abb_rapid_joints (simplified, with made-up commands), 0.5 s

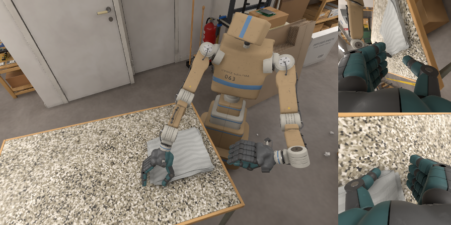R joints 64 18 47 8 -66 77, 880 -290 43, 63 -10 -77, 22 -93 31, 81, tips 0 -55 180, 43 52 184, 14 52 184, -14 52 184, -43 52 184. L joints 59 24 62 82 -96 -65, 689 77 157, 3 -86 -52, 0 52 -86, 46, tips 0 37 180, 43 -34 183, 14 -34 183, -14 -34 183, -43 -34 183. Torso joints 347. Camera 1260 -39 1049, -63 -25 -74, -35 94 -3
T_ROB_R: MoveAbsJ [63.9,18.3,46.9,7.9,-66.2,77.2], v10, fine, tool0;
T_ROB_R: g_MoveTo 81.2;
T_ROB_R: Set_thumb [0.0,-55.2,179.9];
T_ROB_R: Set_index [42.7,51.8,183.5];
T_ROB_R: Set_middle [14.2,51.8,183.5];
T_ROB_R: Set_ring [-14.2,51.8,183.5];
T_ROB_R: Set_little [-42.7,51.8,183.5];
T_ROB_L: MoveAbsJ [58.9,24.1,62.4,82.0,-96.1,-65.2], v10, fine, tool0;
T_ROB_L: g_MoveTo 45.9;
T_ROB_L: Set_thumb [0.0,37.4,180.3];
T_ROB_L: Set_index [42.7,-34.3,183.2];
T_ROB_L: Set_middle [14.2,-34.3,183.2];
T_ROB_L: Set_ring [-14.2,-34.3,183.2];
T_ROB_L: Set_little [-42.7,-34.3,183.2];
Set_torso [347.2];

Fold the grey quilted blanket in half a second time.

T_ROB_R: MoveAbsJ [64.6,18.7,44.9,8.3,-65.1,76.5], v20, fine, tool0;
T_ROB_R: g_MoveTo 81.6;
T_ROB_R: Set_thumb [0.0,-55.2,180.9];
T_ROB_R: Set_index [42.7,52.6,183.5];
T_ROB_R: Set_middle [14.2,52.6,183.5];
T_ROB_R: Set_ring [-14.2,52.6,183.5];
T_ROB_R: Set_little [-42.7,52.6,183.5];
T_ROB_L: MoveAbsJ [59.0,24.1,62.2,81.9,-96.1,-65.3], v10, fine, tool0;
T_ROB_L: g_MoveTo 46.4;
T_ROB_L: Set_thumb [0.0,36.9,180.4];
T_ROB_L: Set_index [42.7,-34.6,183.1];
T_ROB_L: Set_middle [14.2,-34.6,183.1];
T_ROB_L: Set_ring [-14.2,-34.6,183.1];
T_ROB_L: Set_little [-42.7,-34.6,183.1];
